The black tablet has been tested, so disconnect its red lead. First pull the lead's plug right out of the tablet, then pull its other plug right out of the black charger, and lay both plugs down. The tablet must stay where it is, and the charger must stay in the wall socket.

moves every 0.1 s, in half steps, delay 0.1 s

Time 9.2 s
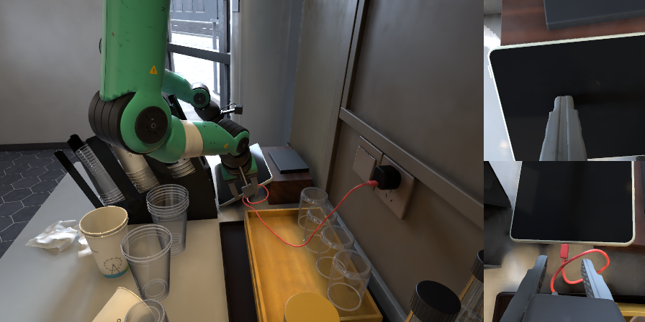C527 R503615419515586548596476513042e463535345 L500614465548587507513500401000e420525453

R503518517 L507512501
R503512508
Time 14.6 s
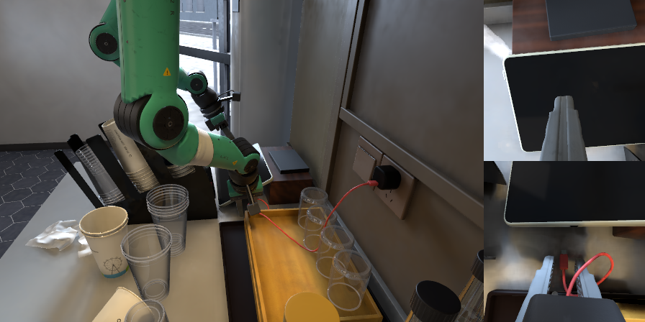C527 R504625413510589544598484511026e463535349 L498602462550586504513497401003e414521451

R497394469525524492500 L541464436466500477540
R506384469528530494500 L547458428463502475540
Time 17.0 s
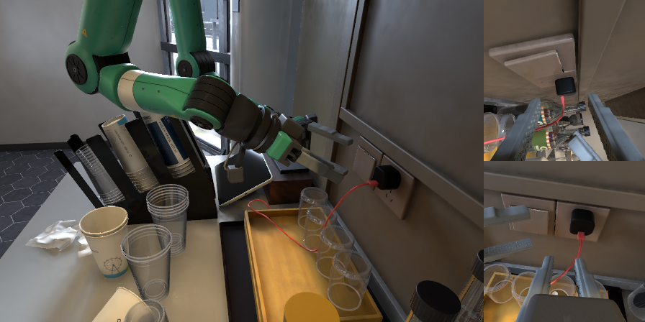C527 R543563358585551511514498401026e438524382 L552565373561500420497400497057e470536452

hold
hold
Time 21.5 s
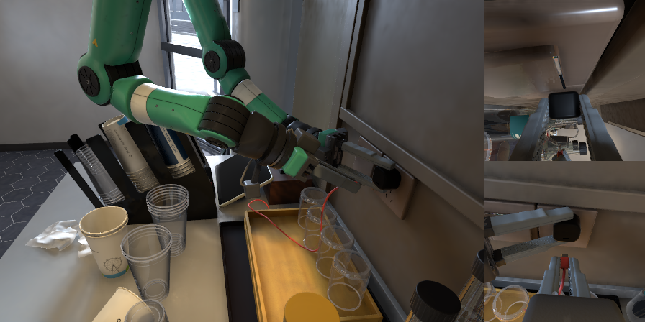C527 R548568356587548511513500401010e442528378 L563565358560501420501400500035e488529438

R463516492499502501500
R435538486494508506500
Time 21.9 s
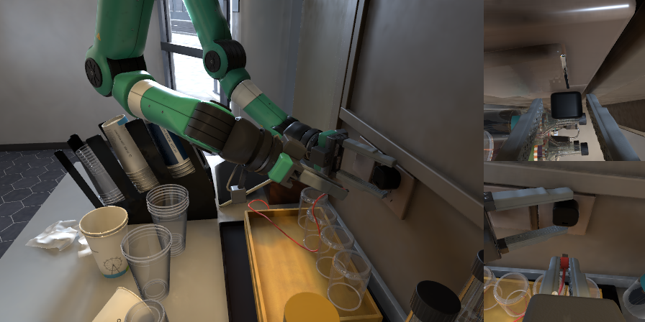C527 R539573354586551507509497400010e443524389 L563566357560502420502400499056e488528437

R448618482496508530500 L499488501
R465634479500502534500 L492488511
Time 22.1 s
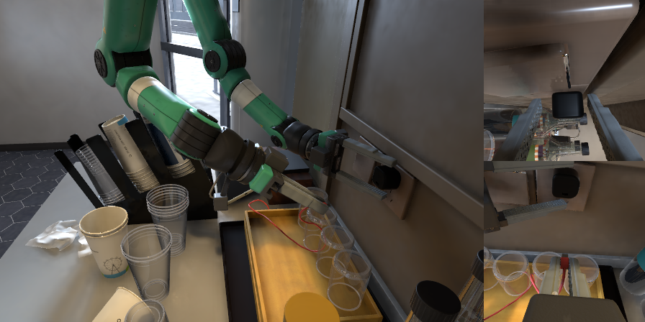C527 R534583353582558503506496400010e445524392 L563566357560502420502400499056e488529438

R470640479503498537500 L482488524
R470642482503500540500 L466488542
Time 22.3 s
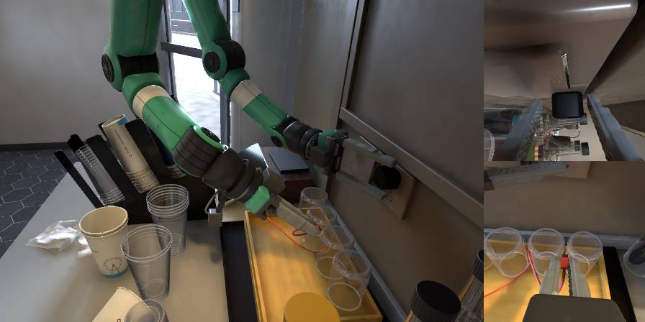C527 R531595351576565504507498400010e449527389 L563564358559501420501400500058e486530439

R473638482501502538500 L453502561
R482610484499502527500 L451502564
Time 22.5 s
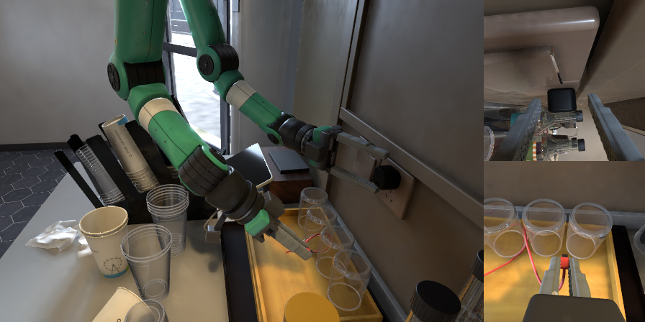C527 R529607350568573505507500400010e451530384 L559564363559501420501400500058e480533444

R489576492499502516500 L453502564
R494548497 L459500555
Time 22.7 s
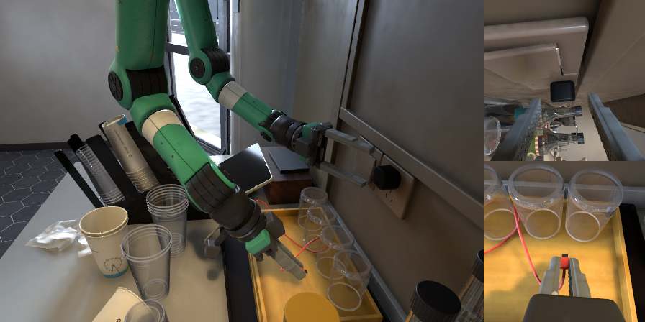C527 R528615349564577504506500400010e453531380 L555564369560500420501400500058e474535449

R496532499500500503524 L466500542
R499518499 L480500525
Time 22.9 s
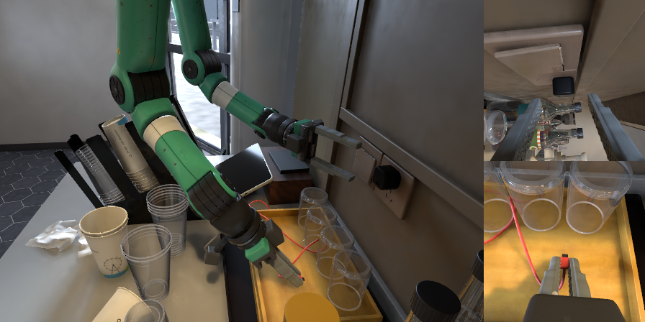C527 R528618349563578504506500400014e454532379 L552564373560500420501400500058e470536453

hold
hold
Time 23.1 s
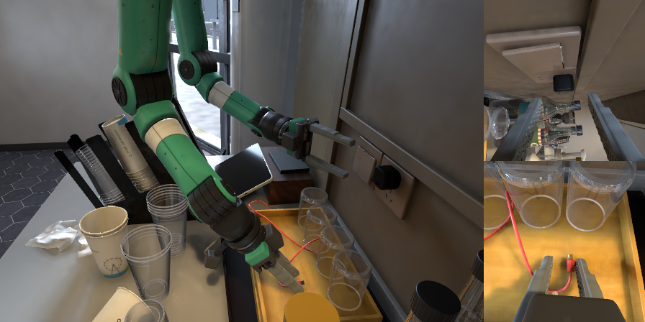C527 R527619349563578504506500400034e455532379 L550564374559500420501400500058e468536454

hold
R500500500
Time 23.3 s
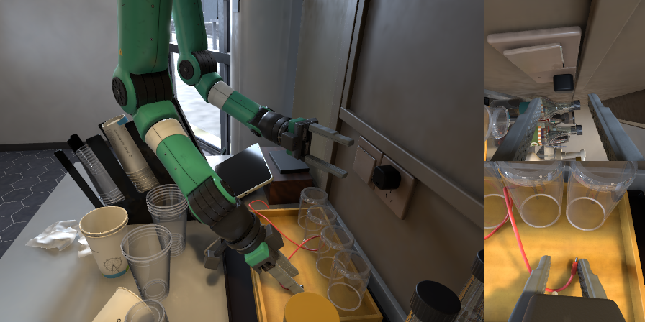C527 R527619349563578504506500400034e455532379 L550564374560500420500400500058e468536454

L500498500
hold
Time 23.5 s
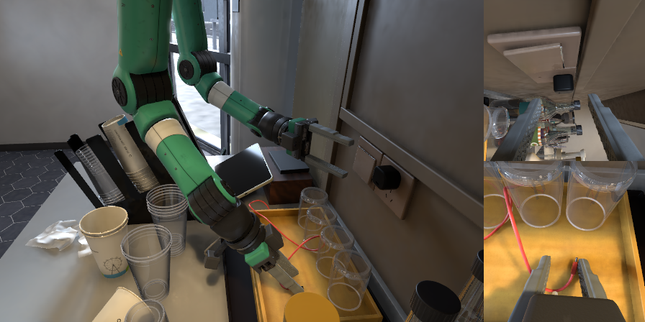C527 R527619349563578504506500400034e455532379 L550564374560500420500400500058e468536454

hold
hold
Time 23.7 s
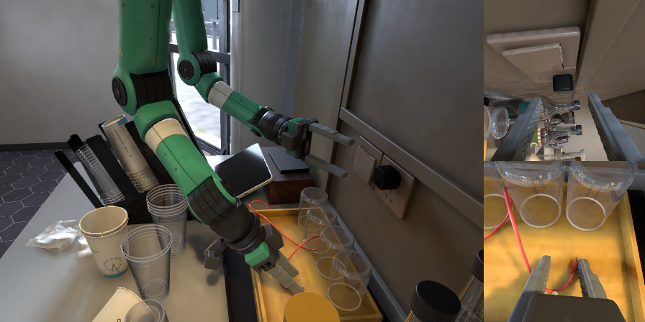C527 R527619349563578504506500400034e455532379 L550564374560500420500400500058e468536454

hold
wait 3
R494478500
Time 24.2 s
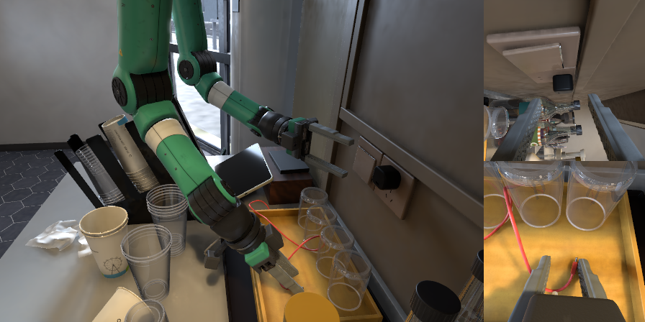C527 R527619349563578504506500400034e455532379 L550564374560500420500400500058e468536454

R486454500497502500500
R470424496493504501500
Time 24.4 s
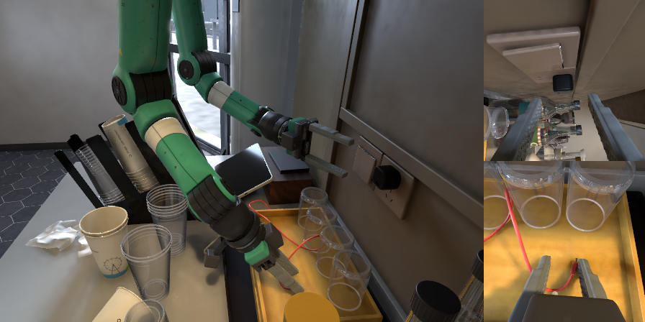C527 R527616349563578504506500400034e454531381 L550564374560500420500400500058e468536454

R458410494489508503521
R453414493487510504500
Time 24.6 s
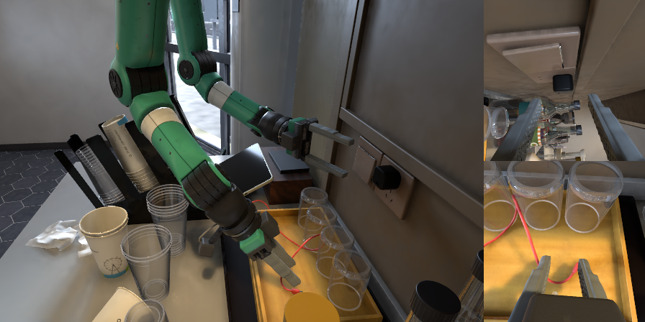C527 R523609348562578500504497400035e451528387 L550564374560500420500400500058e468536454

R458430494489512506500
R473456496490508504500
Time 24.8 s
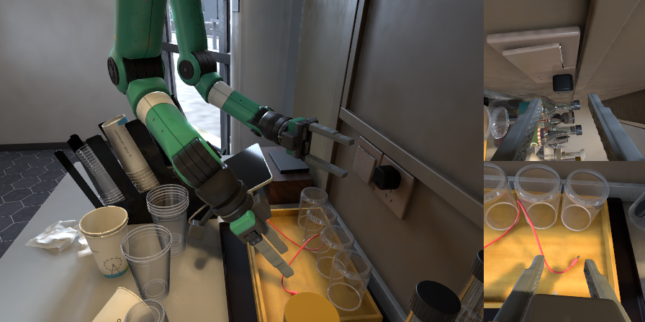C527 R519602348561579496501493400055e448525393 L550564374560500420500400500058e468536454

hold
hold
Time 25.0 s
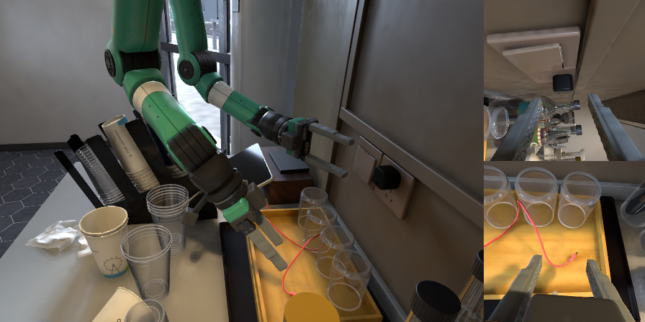C527 R518599348560580493500491400055e446523394 L550564374559500420500400500058e468536454

hold
hold
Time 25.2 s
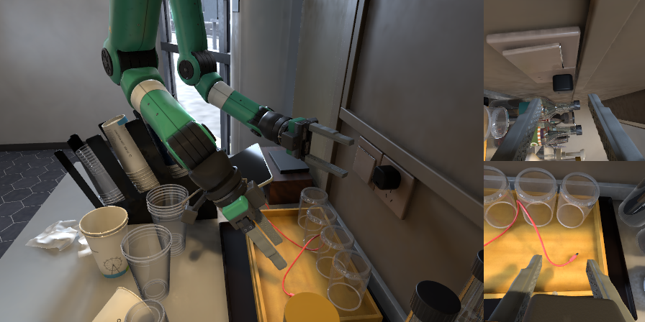C527 R518599348560580492500491400055e446523394 L550564374560500420500400500058e468536454

hold
hold
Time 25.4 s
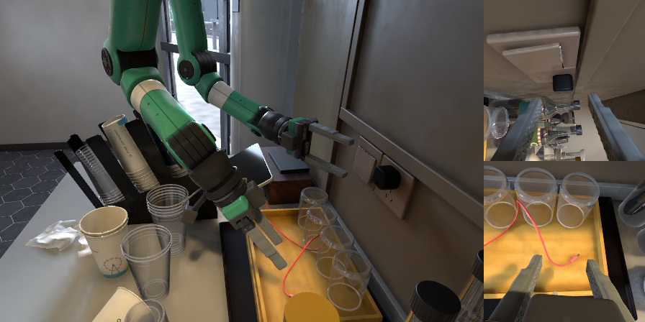C527 R518599348560580492500491400055e446523394 L550564374560500420500400500058e468536454

hold
hold
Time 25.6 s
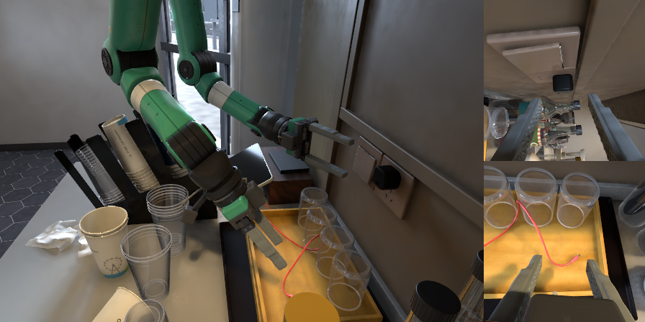C527 R518599348560580492500491400055e446523394 L550564374560500420500400500058e468536454

hold
hold
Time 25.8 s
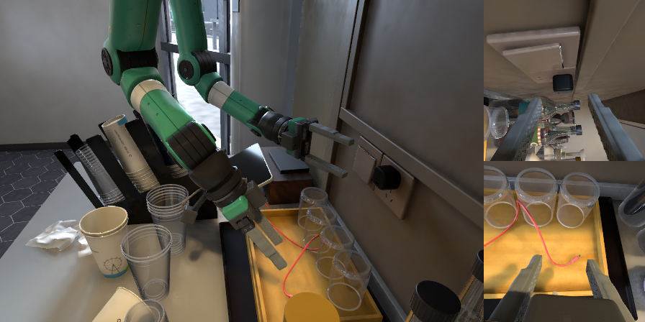C527 R518599348560580492499491400055e446523394 L550564374560500420500400500058e468536454

hold
hold
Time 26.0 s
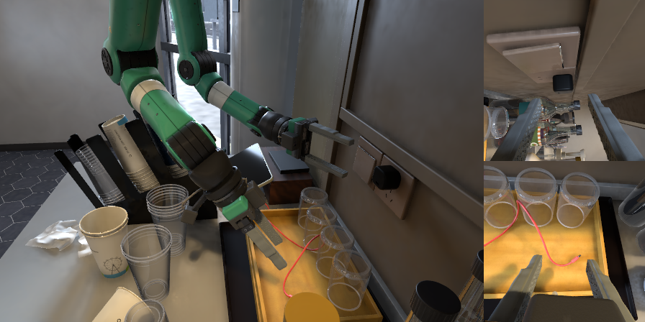C527 R518599348560580492499491400055e446523394 L550564374560500420500400500058e468536454

hold
hold
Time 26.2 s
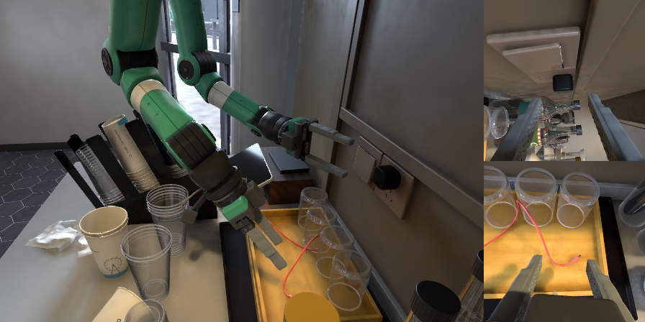C527 R518599348560580492500491400055e446523394 L550564374560500420500400500058e468536454

hold
hold
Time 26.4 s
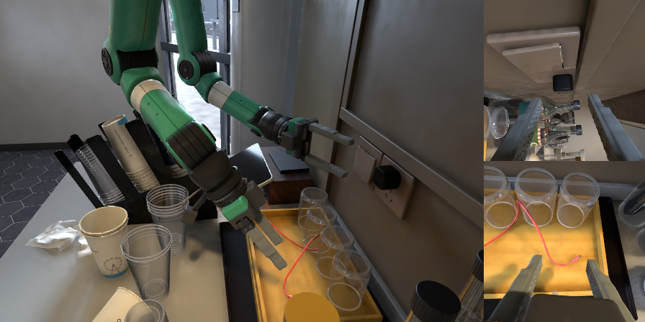C527 R518599348560580492499491400055e446523394 L550564374560500420500400500058e468536454

hold
hold
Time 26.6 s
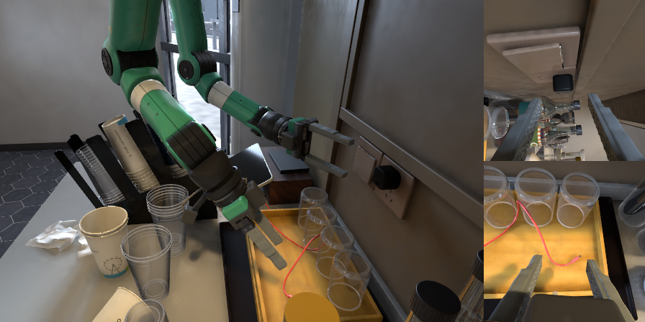C527 R518599348560580492499491400055e446523394 L550564374560500420500400500058e468536454

hold
hold
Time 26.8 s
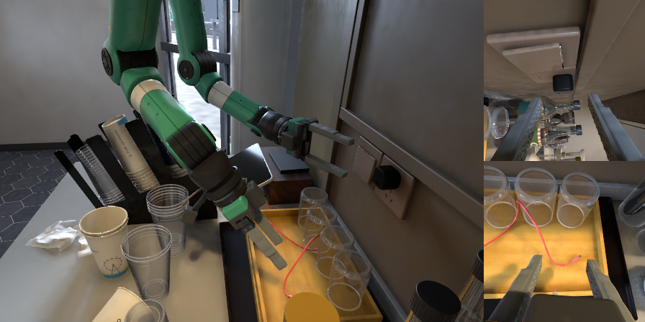C527 R518599348560580492500491400055e446523394 L550564374560500420500400500058e468536454

hold
hold
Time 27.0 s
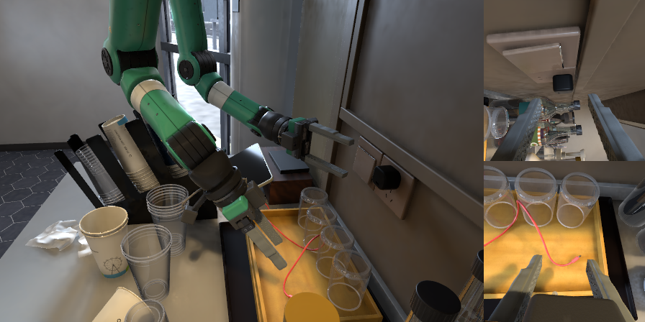C527 R518599348560580492499491400055e446523394 L550564374560500420500400500058e468536454

done
